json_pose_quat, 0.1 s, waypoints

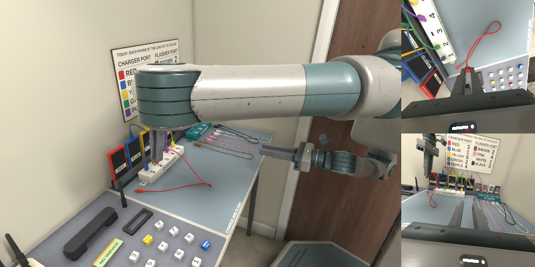R 371 134 114, 96 28 -10, 28 -96 1, 26. L 576 482 150, -2 16 -99, -99 -17 -1, 15. Base. Camera 7 814 569, 64 -61 -46, -69 -72 -1
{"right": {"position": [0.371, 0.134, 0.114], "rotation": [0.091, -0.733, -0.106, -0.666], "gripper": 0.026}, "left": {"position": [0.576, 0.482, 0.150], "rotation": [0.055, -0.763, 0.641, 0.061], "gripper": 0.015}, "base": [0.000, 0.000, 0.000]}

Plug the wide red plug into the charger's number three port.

{"right": {"position": [0.372, 0.133, 0.113]}, "left": {"position": [0.585, 0.454, 0.147], "rotation": [-0.016, -0.889, 0.456, -0.035], "gripper": 0.000}, "base": [0.000, -0.001, -0.001]}
